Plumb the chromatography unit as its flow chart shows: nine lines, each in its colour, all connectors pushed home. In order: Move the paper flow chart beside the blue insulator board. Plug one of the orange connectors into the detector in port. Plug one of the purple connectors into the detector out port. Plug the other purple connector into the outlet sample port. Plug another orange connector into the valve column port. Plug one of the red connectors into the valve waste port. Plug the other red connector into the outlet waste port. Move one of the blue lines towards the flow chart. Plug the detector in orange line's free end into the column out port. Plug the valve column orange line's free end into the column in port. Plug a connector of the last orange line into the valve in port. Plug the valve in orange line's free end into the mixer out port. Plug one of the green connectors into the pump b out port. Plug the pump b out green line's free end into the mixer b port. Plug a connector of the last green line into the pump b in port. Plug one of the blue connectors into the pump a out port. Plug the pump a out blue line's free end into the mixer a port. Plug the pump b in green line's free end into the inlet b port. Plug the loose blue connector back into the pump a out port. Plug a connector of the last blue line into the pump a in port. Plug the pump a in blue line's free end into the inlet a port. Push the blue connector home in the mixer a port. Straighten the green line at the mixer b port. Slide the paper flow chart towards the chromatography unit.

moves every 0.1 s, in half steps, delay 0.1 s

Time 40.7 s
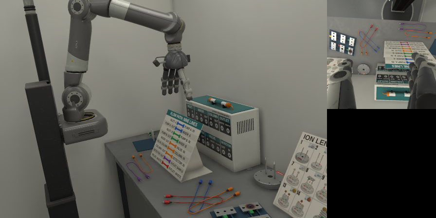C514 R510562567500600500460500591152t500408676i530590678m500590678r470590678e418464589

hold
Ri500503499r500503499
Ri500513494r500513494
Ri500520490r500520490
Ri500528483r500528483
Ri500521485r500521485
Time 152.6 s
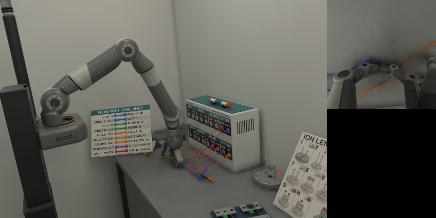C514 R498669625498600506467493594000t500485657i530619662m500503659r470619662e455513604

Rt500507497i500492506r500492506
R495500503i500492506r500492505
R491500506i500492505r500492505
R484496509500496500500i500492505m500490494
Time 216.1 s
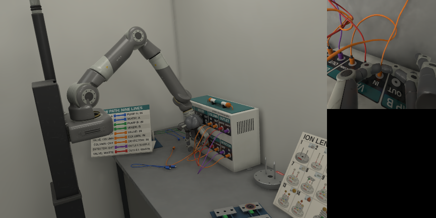C514 R537650632530593479452534581000t500488659i530596676m500509661r470596676e463502640

R520494514
hold
hold
R511498506
R504500501
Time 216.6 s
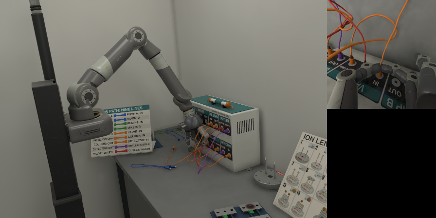C514 R537650632530593479452534581000t500488659i530595676m500509661r470595676e464502640

R502500500t500516487i500508496m500475481r500508497
Rt500503495i500520489m500493493r500517491
Rt500493499i500522487m500507499r500521487
R502498502t500492499i500519487m500509499r500516489
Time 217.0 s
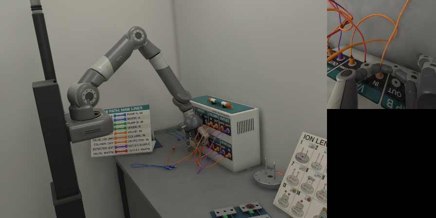C514 R537650632531593480451534581000t500488659i530603672m500508660r470603673e463502640

Rt500492500i500513490m500510501r500515488
Rt500496500m500505501
Rt500499500r500506495
Rt500497500m500503500
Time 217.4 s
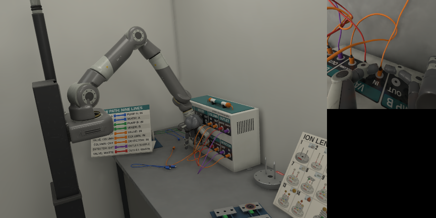C514 R537650632531593480451534581014t500480658i530624658m500518660r470622659e463502640

R493492505
R482482511
R465474522502496502500
R452472538505494505500
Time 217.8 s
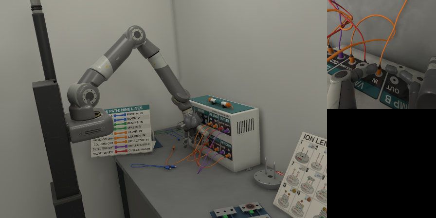C514 R535648633532593480451533581019t500478658i530624657m500520660r470625657e461500640

R441484562513488509500
R432502581520480514500
R431520586523478517500
R432530587525476519500
